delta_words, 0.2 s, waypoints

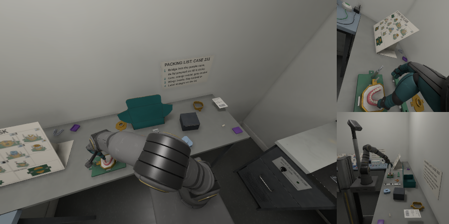R -352 564 217, -4 99 -11, -89 1 45, 65, tips 12 1 105, 18 78 105, 3 78 105. Base. Camera 705, 0 74 67, 100 0 0

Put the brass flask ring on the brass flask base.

R right 11 down 1 away 7 tipaway 1 ccw 1 open 14t500491499i500509499m500509500 B500500500
